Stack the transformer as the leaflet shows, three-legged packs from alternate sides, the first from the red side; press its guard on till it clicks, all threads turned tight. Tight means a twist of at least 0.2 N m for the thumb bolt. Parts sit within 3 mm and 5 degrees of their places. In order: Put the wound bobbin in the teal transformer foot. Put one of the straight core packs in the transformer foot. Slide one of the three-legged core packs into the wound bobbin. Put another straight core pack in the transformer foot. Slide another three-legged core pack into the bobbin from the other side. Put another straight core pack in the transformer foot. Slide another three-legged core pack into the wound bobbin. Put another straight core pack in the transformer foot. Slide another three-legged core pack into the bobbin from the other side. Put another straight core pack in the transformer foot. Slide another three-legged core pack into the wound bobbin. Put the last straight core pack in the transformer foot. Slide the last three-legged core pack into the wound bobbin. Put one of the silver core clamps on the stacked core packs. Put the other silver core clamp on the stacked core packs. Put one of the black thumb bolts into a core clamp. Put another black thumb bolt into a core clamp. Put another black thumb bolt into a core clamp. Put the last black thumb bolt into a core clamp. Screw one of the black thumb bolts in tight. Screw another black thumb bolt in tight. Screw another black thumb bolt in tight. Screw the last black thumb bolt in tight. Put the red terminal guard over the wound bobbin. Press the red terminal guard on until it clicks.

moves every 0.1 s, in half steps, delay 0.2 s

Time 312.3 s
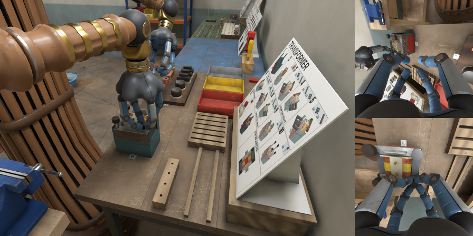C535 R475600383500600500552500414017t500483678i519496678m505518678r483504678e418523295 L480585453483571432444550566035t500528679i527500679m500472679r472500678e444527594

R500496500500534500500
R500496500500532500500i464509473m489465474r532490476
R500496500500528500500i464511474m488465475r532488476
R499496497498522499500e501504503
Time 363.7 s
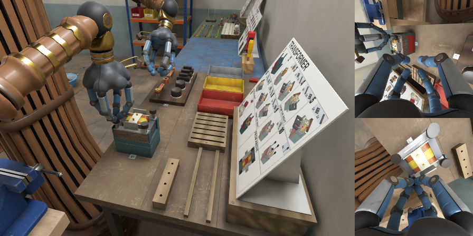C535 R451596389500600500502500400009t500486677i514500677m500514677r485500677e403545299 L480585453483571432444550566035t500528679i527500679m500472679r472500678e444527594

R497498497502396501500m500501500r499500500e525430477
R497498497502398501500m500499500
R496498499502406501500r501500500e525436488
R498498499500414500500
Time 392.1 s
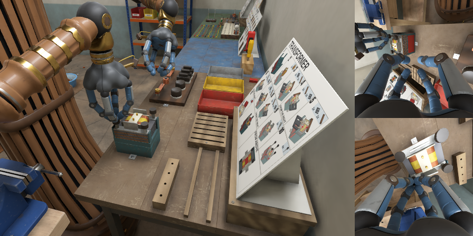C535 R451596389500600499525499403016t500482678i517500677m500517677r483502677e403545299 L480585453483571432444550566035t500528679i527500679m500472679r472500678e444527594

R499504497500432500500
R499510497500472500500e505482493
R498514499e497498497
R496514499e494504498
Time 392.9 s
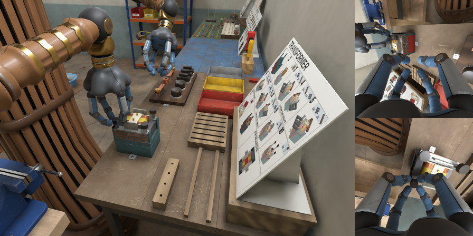C535 R451600389500600500575500434027t500477679i523500679m500523679r477500679e407536295 L480585454483571432444550566035t500528679i527500679m500472679r472500678e444527594

Rt500505500i495500500m500495500r504500500
Rt500505500i495500500m500495500r504500500
Rt500501500i495500500m500499500r505500500
Rt500507496i490500495m500489494r509500495
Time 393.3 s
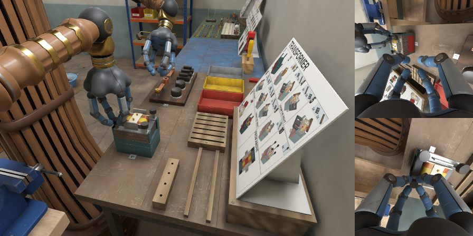C535 R451600389500600500575500433021t500480679i521500679m500521680r479500679e406536295 L480585454483571432444550566035t500528679i527500679m500472679r472500678e444527594

Rt500517490i477500485m500475485r523500486
Rt500525483i465500474m500464474r534500475
Rt500526483i464500473m500463473r535500474
R498498499500506500500i465500474
R498498499500522500500r534500475
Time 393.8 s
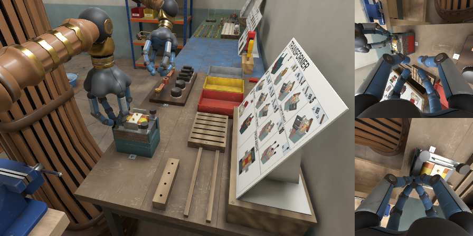C535 R451600389500600500575500433017t500482678i518500678m500519679r481500678e406537295 L480585454483571432444550566035t500528679i527500679m500472679r472500678e444527594

R498496499500536500500
R498496499500542500500t500524484m498464474r534499476e496508501
R498498499501542498500i465503474r534498476e506482494
R498498499500538500500
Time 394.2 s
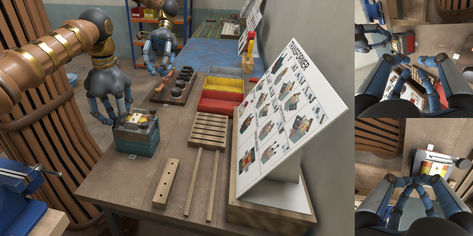C535 R451600389500600500561500420017t500482678i518498678m503519678r482502677e405540296 L480585454483571432444550566035t500528679i527500679m500472679r472500678e444527594

R498496499500536500500i464505474m495464474r533496476
R498496499500534500500e493518508
R498496499500532500500m493464474r532495477
R498496499500528500500
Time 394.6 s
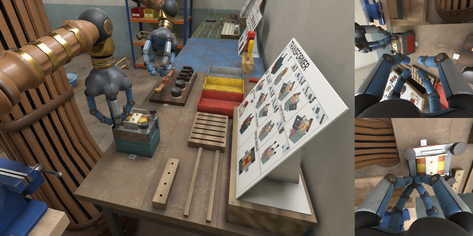C535 R451600389500600500538500408017t500482678i519497678m504518678r482503677e404540296 L480585454483571432444550566035t500528679i527500679m500472679r472500678e444527594

R498496499500524500500i464506474r532494477
R498496499500520500500
R498496499500518500500i464507473m492464474
R498496499498514499500
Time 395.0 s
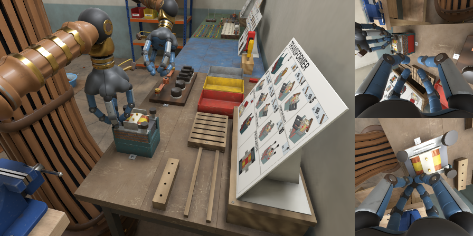C535 R451600389500600500518500402017t500482678i519497678m504518678r483503677e402544298 L480585454483571432444550566035t500528679i527500679m500472679r472500678e444527594

R498496499498512499500t501524484i464508473m491464474r532492477
R498496499500508500500
hold
hold
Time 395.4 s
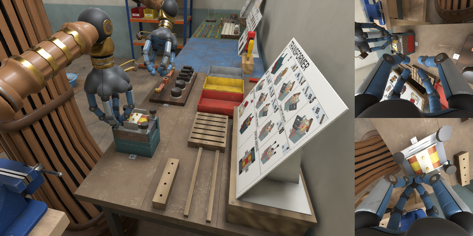C535 R451600389500600500508499400017t500482678i518498678m504518678r482503677e401546299 L480585454483571432444550566035t500528679i527500679m500472679r472500678e444527594

R498496499500502500500t501524484i464509473m491464474r533492476
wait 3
Rt501516490i475504484m496475484r522496486
Rt500504498i494502497m498494497r506498497
Rt500499500i501500500m500501500r499500500
R498496499t500499500r499500500
R498496499500502500500t500499499i501501499m499501499r499500499
Rt500499499i501501499m499501499r499499499
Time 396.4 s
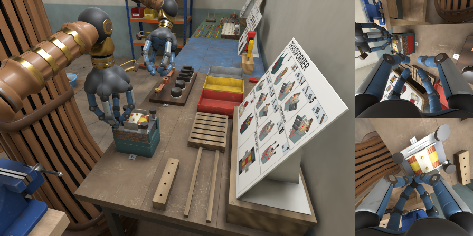C535 R451600389500600500507500400021t500480679i520497679m503520679r480502678e401547299 L480585454483571432444550566035t500528679i527500679m500472679r472500678e444527594

hold
Ri501501500
R496500499500488500500e507486492
R496500499500448500500
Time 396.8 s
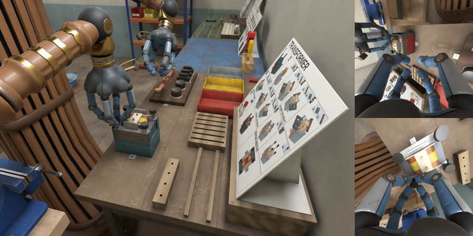C535 R451599389500600500506500400023t500479678i521498678m503522678r479502678e401547299 L480585454483571432444550566035t500528679i527500679m500472679r472500678e444527594

R498500499500414500500r501500500e532438475
R498500499500400500500
R498500499502412501500i501500500
R498498499502452501500
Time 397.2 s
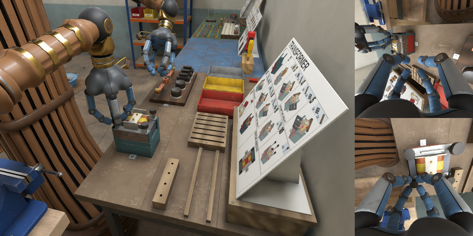C535 R451600389500600499558499419023t500479678i522498678m502522678r479502678e408535295 L480585454483571432444550566035t500528679i527500679m500472679r472500678e444527594

hold
Rm501500500
R498500499500500500500t500501501i498502501m499498501r502499501
Rt500502501i497502501m498496501r503498501e503492497
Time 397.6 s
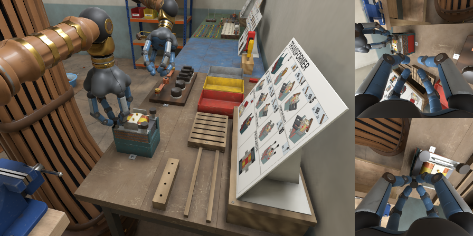C535 R451600389500600500574500433024t500479678i522498678m502522678r479502678e409532294 L480585454483571432444550566035t500528679i527500679m500472679r472500678e444527594

Rt500503501i496501501r498499501
Rt500499501i495500500m499500500
Rt500502499i497500498m500496498r503500498
Rt500512493i483500490m500481489r519500490
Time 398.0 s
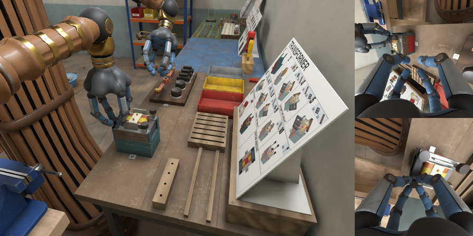C535 R451600389500600500574500433022t500479679i519500680m500521680r478500679e409530294 L480585454483571432444550566035t500528679i527500679m500472679r472500678e444527594

Rt500520488i472500481m500470481r530500482
R496498499i473500483m500471482r528500484
R496498499500506500500
R496498499500520500500t500520488i471500481m499470480r529500482
R496498499501534498500t500522487i468500478m499467478r532500479
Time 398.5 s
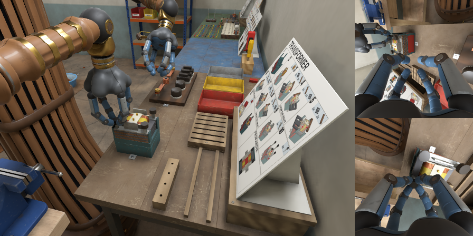C535 R451600389500600500574500433018t500482678i518500678m501519678r481500678e409531294 L480585454483571432444550566035t500528679i527500679m500472679r472500678e444527594

R498498499501540498500t500522486i467501477m498466477r533499478
R498496499500542500500t500524484i464502474m496463474r534497476
R498496499500540500500i464504474e491522507
R500496500500538500500i464506474m492464474r533494476
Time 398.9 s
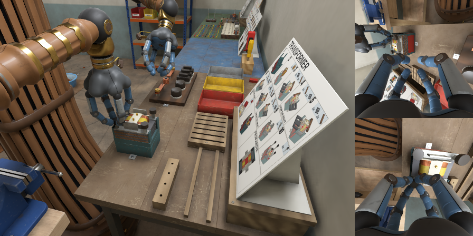C535 R451600389500600500554500416017t500482678i519497678m504518678r483503678e406537295 L480585453483571432444550566035t500528679i527500679m500472679r472500678e444527594

R500496500500534500500i464508474r532492477
R498496499498532499500t501524484m489464474r533490476
R498496499499528497500t501524484i464511473m488464474r532489476
R500496500501524498500t501524484m487464474r532487476
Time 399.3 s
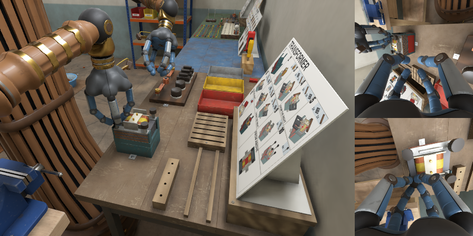C535 R450600389500600500533500405016t500482678i518494678m507517678r484506677e404541296 L480585454483571432444550566035t500528679i527500679m500472679r472500678e444527594

R500496500500520500500t501524484i464513473m486464474
R498496499500518500500t501524485r532486477
R498496499500516500500t501524484i464514474m485464474r533485476e501504504
R498496499500512500500t502524484i465515474r533484476
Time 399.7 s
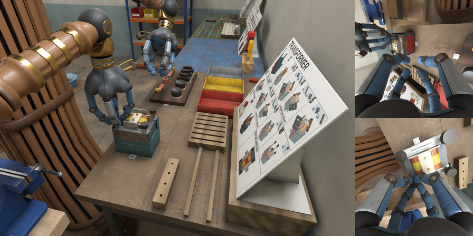C535 R450600389500600500515500401016t500482678i518495678m507517678r484506677e402545298 L480585453483571432444550566035t500528679i527500679m500472679r472500678e444527594

R498496499500508500500t502524485m484464474r533483476
Rt502524484i465516474
Rt502524484i465517474m483464473r533482475
Rt502524484r533481475
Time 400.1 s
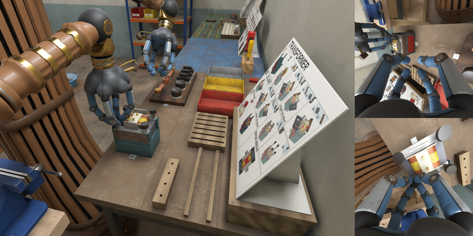C535 R451600389500600500508500400016t500482678i518495678m507517678r483506677e401546299 L480585454483571432444550566035t500528679i527500679m500472679r472500678e444527594

Rt502524484i465518474m482464473
Rt503524484r533480474
Rt503524484i465519473m482464473
Rt503524484m482464473r534480474
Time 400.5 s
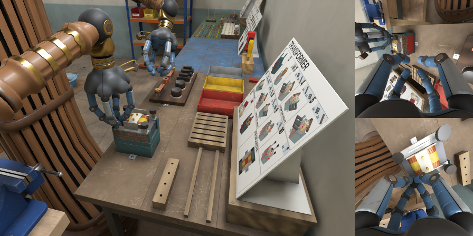C535 R451600389500600500508500400016t500482678i518496678m506518678r483505677e401546299 L480585454483571432444550566035t500528679i527500679m500472679r472500678e444527594

Rt503524484i464519473m482464473r534479474
Rt503524484i465520473
Rt503524484m482464473r535479473
Rt503522486i466515474m487465474r534484474
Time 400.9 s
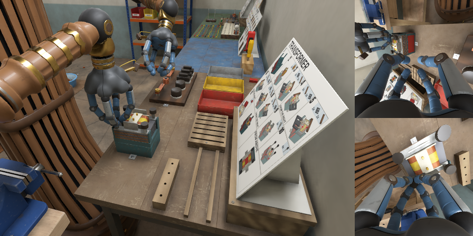C535 R451600389500600500508500400016t500482678i518497678m504518678r482503678e402546299 L480585454483571432444550566035t500528679i527500679m500472679r472500678e444527594

Rt501510494i484505491m496484491r517494490
R496494499t500499500i500499500m501500500r501500500
R499480502t500501500i499500500m500499500
R505460504501500498500t500501500i499501500m499499500r501499500e528472497
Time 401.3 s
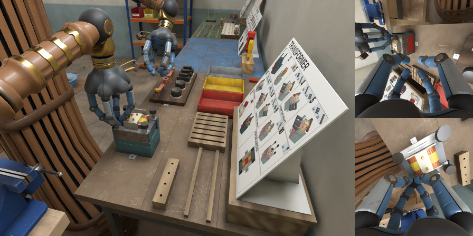C535 R451600389500600500508500400017t500481678i518496678m504518678r482504678e402546299 L480585454483571432444550566035t500528679i527500679m500472679r472500678e444527594

R527464514500488500500i498501499m499498499e563438495
R557484524500474500500i501501500m498501500r500499500e580442509
R575498533500468500500t500499500i501502500m497501500r499498500e579464528
R577500535500466500500m497502500e573476534
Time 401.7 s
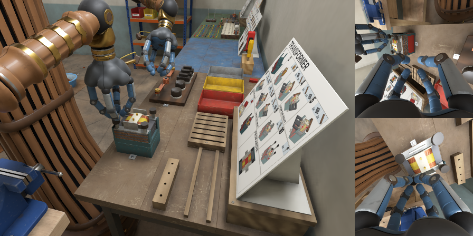C535 R455594391500600500514500401016t500482678i517497678m504518678r482503678e413537299 L480585453483571432444550566035t500528679i527500679m500472679r472500678e444527594

R573498534501466498500i501502500m498501500r499498500e566476536
R568498530501468498500e558478533
R553498523501476498500t500499501i501501501e545482528
R535498514501482498500
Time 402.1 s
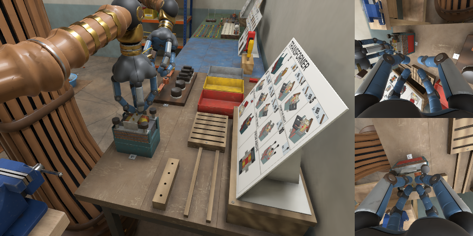C535 R473594399499600499539500408019t500481678i519499678m501519678r481501678e429531307 L480585454482571432444550566035t500528679i527500679m500472679r472500678e444527594

R517498506501460498500
R504500501503426499500e513466494
R498500499503408499500
R496500499501402498500
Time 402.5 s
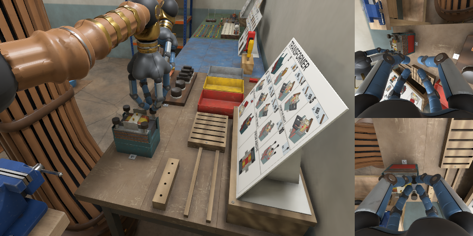C535 R480594402499600499557500418020t500480679i520500679m501519678r481500678e433528310 L480585454483571432444550566035t500528679i527500679m500472679r472500678e444527594

R496500499500406500500
R496500499500412500500
R498500499500414500500
R499498497500410500500
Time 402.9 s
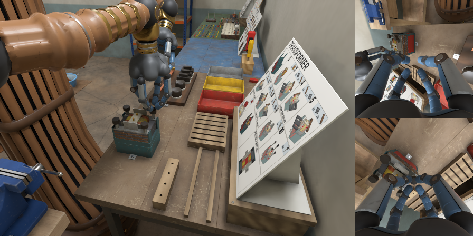C535 R480594402500600499597500476020t500480679i520500679m501519679r481500678e436520308 L480585454483571432444550566035t500528679i527500679m500472679r472500678e444527594

R499500497500406500500
R496500499500406500500
R496500499502406501500e512464502
R496500499500406500500
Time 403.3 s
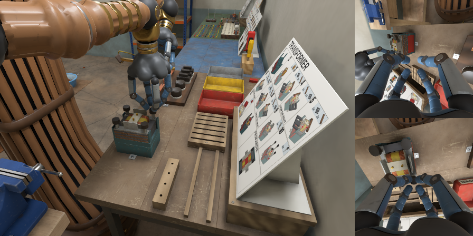C535 R480594402500600499590500544020t500480679i520500679m501519679r481500678e438513308 L480585454483571432444550566035t500528679i527500679m500472679r472500678e444527594

R498498499500406500500
R498498499500406500500e511468504
R496500499500408500500
R496500499500408500500e511470506
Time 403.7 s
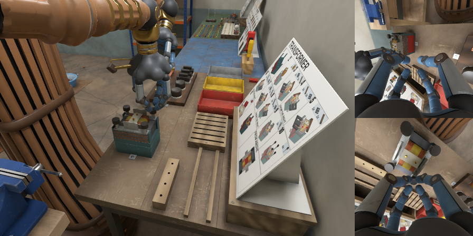C535 R480595402500600500537500593020t500480679i520500679m501519679r481500678e440506308 L480585454483571432444550566035t500528679i527500679m500472679r472500678e444527594

R496500499500406500500
R499498497500406500500
R499500497500406500500e509472505
R497500497500406500500
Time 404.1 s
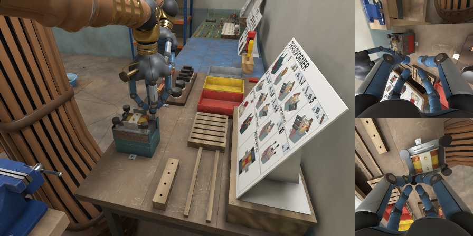C535 R480595402500600500458500591020t500480679i520500679m501519679r481500678e442498309 L480585454483571432444550566035t500528679i527500679m500472679r472500678e444527594

R496500499500408500500e510470508
R498500499500408500500
R498500499500406500500
R498498499500406500500e508476507
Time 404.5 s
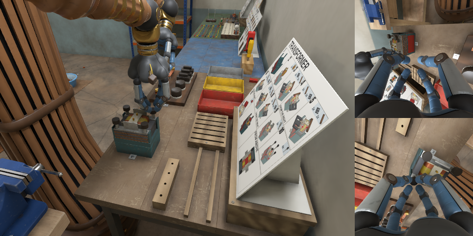C535 R480595402500600500408500540020t500480679i520500679m501519679r481500678e445491310 L480585454483571432444550566035t500528679i527500679m500472679r472500678e444527594

R496498499500406500500
R496500499500406500500
R496500499502408501500e504482506
R497500497500408500500
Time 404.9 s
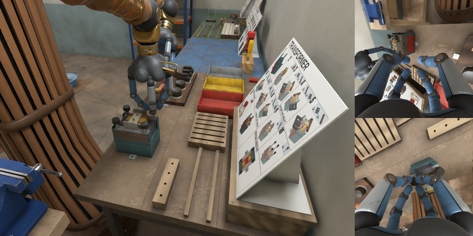C535 R480595402500600499403500478020t500480679i520500679m501519679r481500678e446487311 L480585454483571432444550566035t500528679i527500679m500472679r472500678e444527594

R498498499500416500500e507480509
R498500499500450500500
hold
R496500499
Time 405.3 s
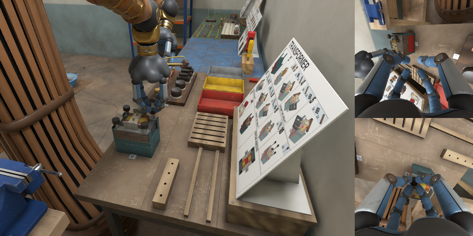C535 R480596402500600499439499421020t500480679i520500679m501519678r481500678e447483313 L480585454483571432444550566035t500528679i527500679m500472679r472500678e444527594

hold
hold
Rt500501500i499500500
R498502499t500505500i495500500m499496501r504500501
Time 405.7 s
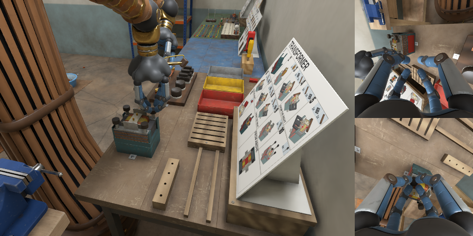C535 R480596402500600499445500417020t500480679i520500679m501519679r481500678e447482313 L480585454483571432444550566035t500528679i527500679m500472679r472500678e444527594

R498508499500506500500
R496506499500540500500t500502499i497500499m500498499r501500499
R496504499501576498500t500504497i492500495m500493495r507499495e496524494
R496506499503592499500
R496504499502596501500i492501496m499493496r506499497e494528494
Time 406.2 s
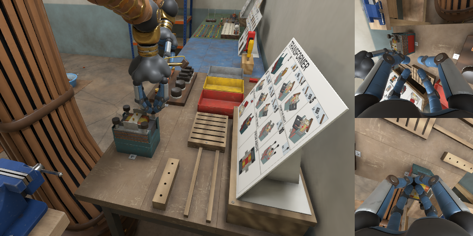C535 R480596402500600499434500425016t500483680i517499680m501518680r483501680e447484313 L480585454483571432444550566035t500528679i527500679m500472679r472500678e444527594

R496502499500596500500r504499498
R496502499500594500500i493502496
R496504499500594500500e495528496
R496504499500596500500m499496498
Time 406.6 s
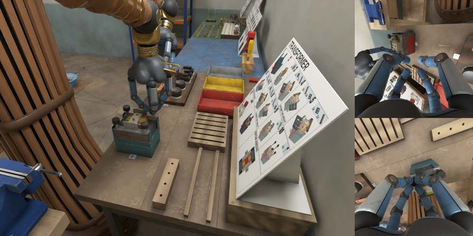C535 R480596402500600500400500495013t500484678i516499679m501516678r484500678e445491310 L480585454483571432444550566035t500528679i527500679m500472679r472500678e444526594

R498504499500596500500
R498504499500596500500e494532498
R498504499500596500500
R498504499500596500500e492534497
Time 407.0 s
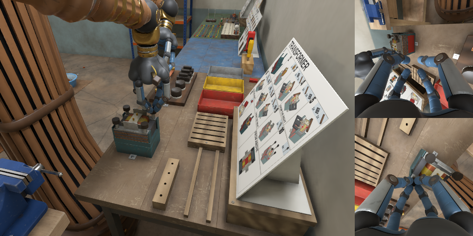C535 R480596402500600500417500555012t500484678i516499678m501516677r484500677e443495309 L480585454483571432444550566035t500528679i527500679m500472679r472500678e444527594

R498504499500594500500i495501498
R498504499500594500500t500503498e492538499
R498504499500596500500
R498504499500596500500e490536499
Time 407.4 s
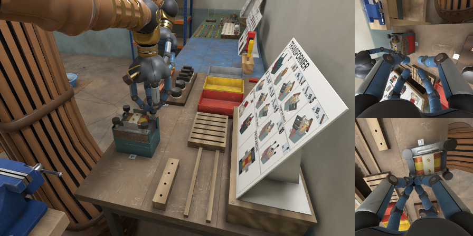C535 R480596402500600500483500599012t500484678i515499677m501515677r485500677e441504308 L480585454483571432444550566035t500528679i527500679m500472679r472500678e444527594

R498504499501596498500m500496498r504500498
R498504499501596498500t500502499i494501497e489542502
R496506499500596500500t500503499i493501497m500495498r505500498
R496506499500598500500i492501496m500494497r506500497e489540502
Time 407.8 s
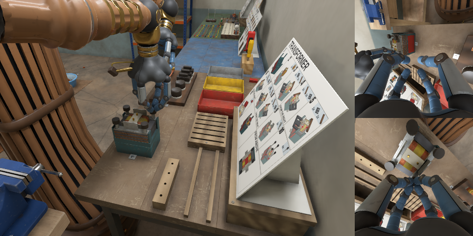C535 R480596402500600500545500589009t500486677i514499677m500514676r485500677e439509308 L480585454483571432444550566035t500528679i527500679m500472679r472500678e444527594

R496506499500600500500t500504498i491501495m500493496r508500496
R496506499500600500500t500504498i490501494m500492495r509500495
R496506499500600500500t500505497m500491494r510500494e483548505
R496506499500600500500i488501493m500490494r511500493
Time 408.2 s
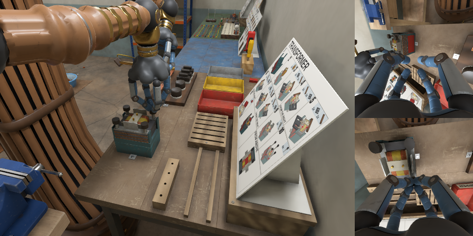C535 R480596402500600500594500535007t500487676i514499677m500514677r485500677e436518308 L480585454483571432444550566035t500528679i527500679m500472679r472500678e444527594

R496506499500600500500t500505497i487501492m500488493r512500493
R496506499500600500500t500506496i486501491m500487492r514500492e482550511
R496506499500600500500t500507496i485501491m500486492r515500492
R496506499500600500500t500508496i484501490m500485491r516500491e480552514
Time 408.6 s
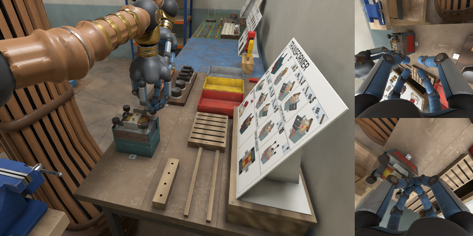C535 R480596402500600500592500460007t500488676i514499677m500514677r485500677e433529310 L480585454483571432444550566035t500528679i527500679m500472679r472500678e444527594

R496506499501598498500t500509495i483501489m500484490r517500490
R496506499500572500500i482501488m500483489r518500489
R496506499500534500500t500510494i481501488m500482489r519500488
Rt500511493i479501486m500481487r520500487
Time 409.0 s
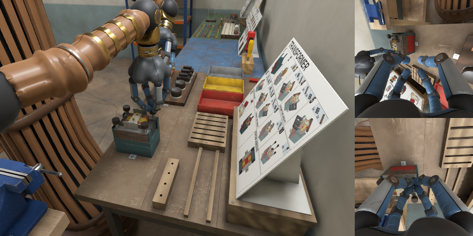C535 R480596402500600500540500408007t500488676i514499677m500514677r485500677e428540312 L480585454483571432444550566035t500528679i527500679m500472679r472500678e444527594

Rm500480487r521500487
Rt500512492i478501485m500479486r522500486
R496502499500510500500t500510494i481501487m500482488r519500488e502500501
R496498499500524500500t500502498i491501494m500492495r509500495
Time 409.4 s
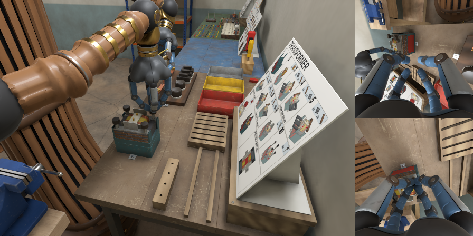C535 R480596402500600500526500403006t500488676i514499677m500514677r485500677e427542314 L480585454483571432444550566035t500528679i527500679m500472679r472500678e444527594

R496496501500498500500t500494502i502501500m500502501r498500501
R496496501500444500500t500492503i506501502m500506502r495500502e514468490
R496496499501410498500i507501502m500507502r494500502
R498498499501402498500m500505502e520446484
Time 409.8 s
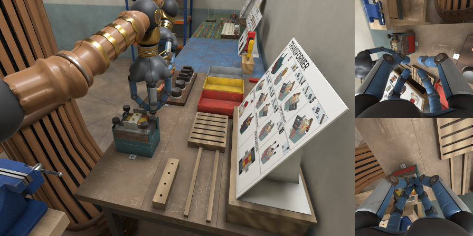C535 R480596402500600500527500404010t500486676i514500677m500515677r485500677e427543314 L480585454483571432444550566035t500528679i527500679m500472679r472500678e444527594

R498498499500402500500i502500501m500502501r498500501
R499498497500402500500
R499500497500402500500m500499500e517452489
R496500499499402502500
